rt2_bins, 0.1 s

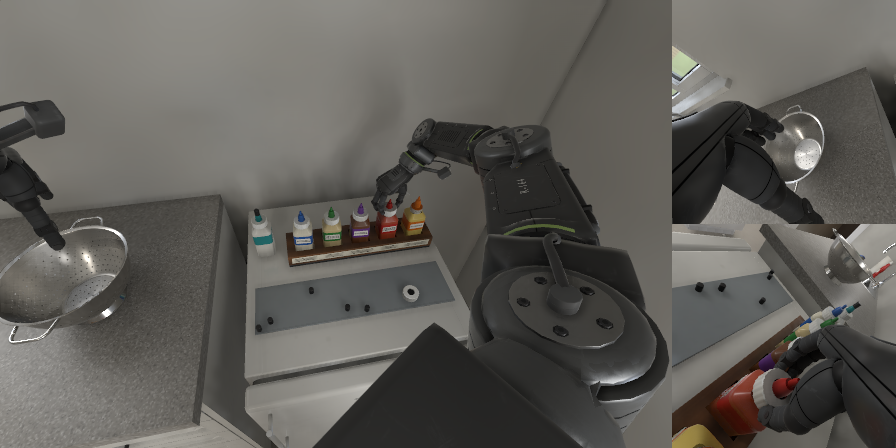R 448 -541 139, 0 0 -100, 31 95 0, 33, tips 13 15 105, 20 61 105, 5 61 106, -9 36 47, -18 35 43. L 510 32 448, 0 0 -100, -100 0 0, 81, tips 13 10 103, 18 -89 104, 3 -90 105, -11 -90 102, -24 -88 86. Base. Head -42 47. Camera 114 -55 691, 51 -45 -73, -67 -75 0

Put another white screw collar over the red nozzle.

0 128 128 128 128 128 87 198 128 128 128 128 128 128 128 128 128 128 128 128 128 128 128 128 128 128 128 128 128 0 128 128 128 128 128 128 128 128 128 128 128 128 128 128 128 128 128 128 128 128
